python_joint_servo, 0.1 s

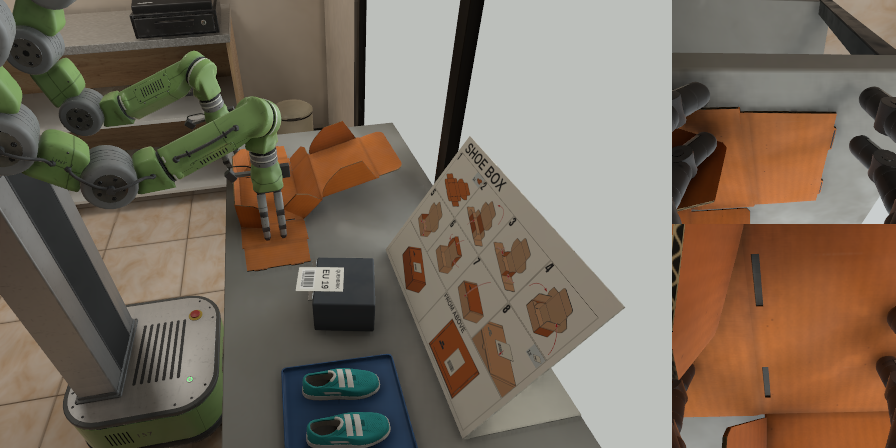R joints -16 -9 44 72 130 135 54, 464 -90 15, 1 0 -100, -2 100 0, 126, tips 19 -73 147, 18 73 147, -18 72 146, -18 -72 147. L joints 0 -35 40 107 132 125 46, 373 216 29, 19 8 -98, -2 100 8, 93, tips 18 55 146, 18 -54 146, -18 -55 146, -18 55 146. Torso joints 712. Base. Camera 483 -938 658, 12 77 -63, 98 -18 -2
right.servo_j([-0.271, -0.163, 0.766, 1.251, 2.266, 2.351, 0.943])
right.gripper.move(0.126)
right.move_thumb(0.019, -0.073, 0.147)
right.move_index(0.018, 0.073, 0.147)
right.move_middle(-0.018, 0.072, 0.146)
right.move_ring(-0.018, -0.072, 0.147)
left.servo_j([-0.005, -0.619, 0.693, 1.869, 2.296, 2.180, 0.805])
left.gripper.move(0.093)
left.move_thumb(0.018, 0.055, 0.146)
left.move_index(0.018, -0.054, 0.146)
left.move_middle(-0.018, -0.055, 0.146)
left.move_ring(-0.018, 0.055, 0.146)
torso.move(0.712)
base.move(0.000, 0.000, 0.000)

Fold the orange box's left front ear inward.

right.servo_j([-0.271, -0.156, 0.724, 1.252, 2.301, 2.301, 0.976])
right.gripper.move(0.115)
right.move_thumb(0.018, -0.065, 0.149)
right.move_index(0.018, 0.070, 0.147)
right.move_middle(-0.018, 0.071, 0.147)
right.move_ring(-0.018, -0.068, 0.148)
left.servo_j([-0.001, -0.488, 0.748, 1.702, 2.259, 2.314, 0.738])
left.move_thumb(0.018, 0.054, 0.146)
left.move_index(0.018, -0.055, 0.146)
left.move_middle(-0.018, -0.054, 0.147)
torso.move(0.711)
